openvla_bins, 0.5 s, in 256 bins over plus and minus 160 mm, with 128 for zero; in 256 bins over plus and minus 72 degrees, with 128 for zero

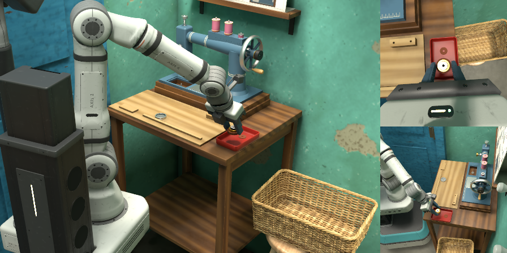R 134 4 1584, 31 59 75, 77 31 -56, 39. Base. Camera 793, 1 -89 -46

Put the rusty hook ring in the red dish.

128 139 133 128 128 128 68 128 128 128
